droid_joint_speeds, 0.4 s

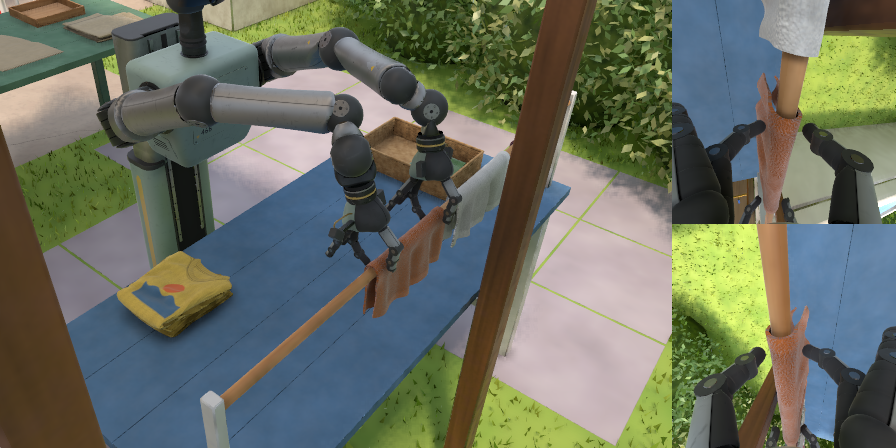R joints 121 8 -131 46 -68 40 -50, 756 -175 1092, 28 7 -96, -96 -1 -28, 42, tips 0 -31 145, 23 103 129, 0 29 146, -23 103 129. L joints 118 -8 -134 34 -63 49 -37, 758 34 1089, 27 -14 -95, 96 5 27, 43, tips 0 31 145, 23 -103 129, 0 -29 147, -23 -102 129. Torso joints 665. Base. Camera 1258 -982 1908, -48 63 -61, 78 62 3

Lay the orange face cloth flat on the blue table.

[0.00, 0.00, 0.00, 0.00, 0.00, 0.00, 0.00, 0.69, 0.000, 0.005, 0.000, 0.000, 0.000, 0.000, 0.000, -0.006, -0.001, 0.000, 0.000, 0.000, 0.00, 0.00, 0.00, 0.00, 0.00, 0.00, 0.00, 0.72, 0.000, -0.009, -0.002, 0.000, 0.003, 0.003, 0.000, 0.012, -0.003, 0.000, 0.000, 0.000, 0.000, 0.000, 0.000, 0.000]
